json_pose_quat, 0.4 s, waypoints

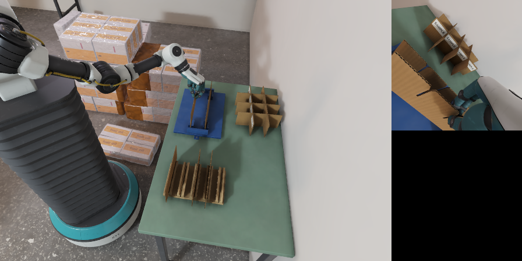R 609 -232 133, -16 -21 -96, 72 -69 4, 0, tips 15 38 124, 24 52 125, 6 52 125, -10 42 56, -22 41 51. Base. Camera 67 -929 917, 40 51 -76, 81 -58 4
{"arm": {"position": [0.609, -0.232, 0.133], "rotation": [0.068, 0.912, 0.387, -0.114], "gripper": 0.000, "thumb": [0.015, 0.038, 0.124], "index": [0.024, 0.052, 0.125], "middle": [0.006, 0.052, 0.125], "ring": [-0.010, 0.042, 0.056], "little": [-0.022, 0.041, 0.051]}, "base": [0.000, 0.000, 0.000]}

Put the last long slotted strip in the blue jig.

{"arm": {"position": [0.625, -0.214, 0.122], "rotation": [0.069, 0.913, 0.388, -0.111], "thumb": [0.016, 0.049, 0.121], "index": [0.022, 0.046, 0.123], "middle": [0.005, 0.047, 0.123], "little": [-0.021, 0.040, 0.051]}}
